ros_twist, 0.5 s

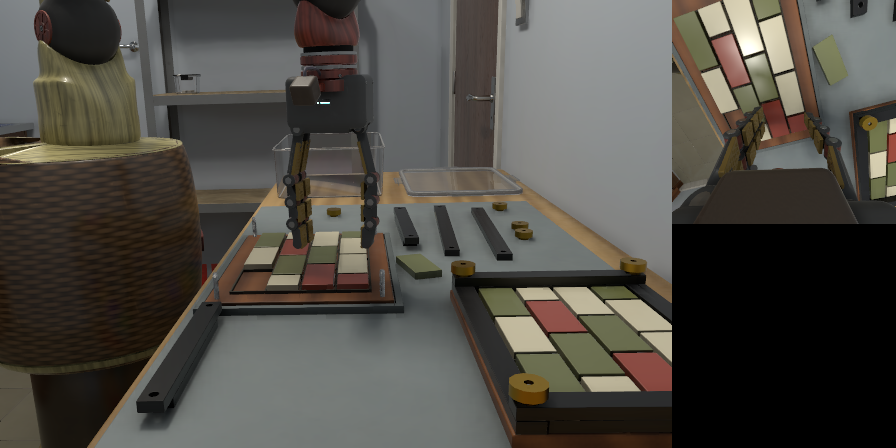R 332 -447 85, 0 -1 -100, 85 -52 1, 66. Camera 140 -1132 268, 26 93 -24, 96 -28 -3

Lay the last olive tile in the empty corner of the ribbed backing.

twist: {linear: {x: 0.093, y: 0.019, z: 0.012}, angular: {x: 0.01, y: 0.00, z: -0.71}}
gripper: {position: 0.084}
